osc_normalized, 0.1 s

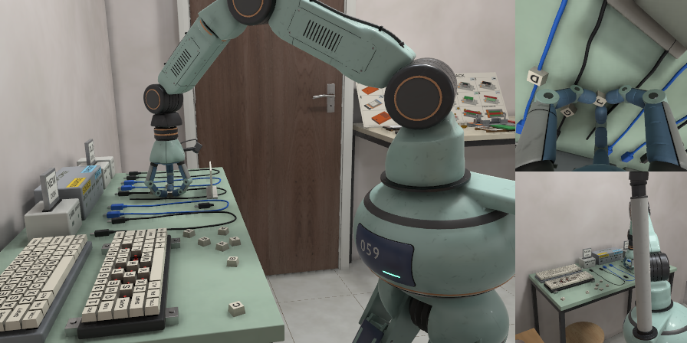R 313 -501 853, 1 0 -100, 37 93 0, 16, tips 0 -16 133, 14 8 133, -14 8 133. Base. Camera 646 564 1173, -48 -85 -23, -87 49 -2

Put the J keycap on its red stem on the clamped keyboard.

[0.000, 0.000, 0.000, 0.000, 0.000, 0.000, 0.98, 0.000, 0.000, 0.000, 0.000, 0.000, 0.000, 0.000, 0.000, 0.000, 0.000, 0.000, 0.000]
